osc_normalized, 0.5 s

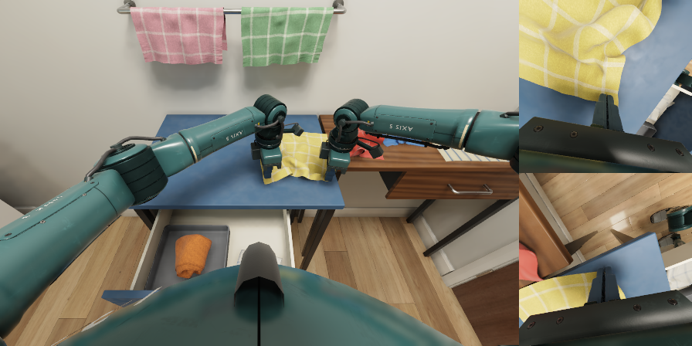R 531 -208 188, 1 0 -100, -97 23 -1, 2. L 535 -24 195, 0 0 -100, -98 -18 0, 1. Base. Head 0 48. Camera 107 0 672, 67 0 -74, 0 -100 0

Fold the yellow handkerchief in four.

[0.000, 0.000, 0.000, 0.000, 0.000, 0.000, 0.92, 0.016, -0.006, 0.019, 0.000, 0.000, 0.000, 0.35, 0.000, 0.000, 0.000, 0.000, 0.000]
